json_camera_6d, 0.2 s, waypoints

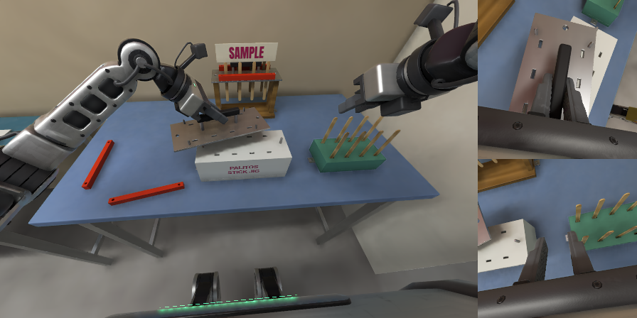R 251 -115 352, -5 4 100, 100 -6 5, 29. L -47 -116 434, 63 30 72, 35 72 -60, 16. Base. Head -4 50. Camera 444, 0 -64 -77
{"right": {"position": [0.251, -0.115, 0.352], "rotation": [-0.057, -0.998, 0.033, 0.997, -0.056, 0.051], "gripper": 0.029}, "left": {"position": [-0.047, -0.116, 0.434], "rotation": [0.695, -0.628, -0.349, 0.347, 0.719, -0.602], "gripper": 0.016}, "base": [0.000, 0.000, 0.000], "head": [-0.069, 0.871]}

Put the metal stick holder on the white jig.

{"right": {"position": [0.251, -0.114, 0.350], "rotation": [-0.061, -0.998, 0.035, 0.997, -0.059, 0.051], "gripper": 0.029}, "left": {"position": [0.013, -0.097, 0.425], "rotation": [0.734, -0.489, -0.472, 0.098, 0.764, -0.638], "gripper": 0.000}, "base": [0.000, 0.000, 0.000], "head": [-0.069, 0.871]}
